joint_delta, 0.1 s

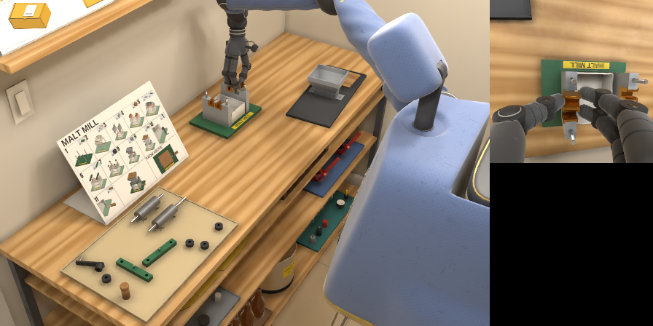R joints 108 39 -139 51 -76 45 11, 890 -615 135, -13 18 -98, 7 98 17, 20, tips 0 -21 176, 15 21 178, -15 21 178. Torso joints 666. Base. Camera -146 1031 1297, 41 -67 -63, -85 -53 1

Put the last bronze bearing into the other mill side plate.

R506513515526512469521485t500517493i500487495m500487495 B500500500
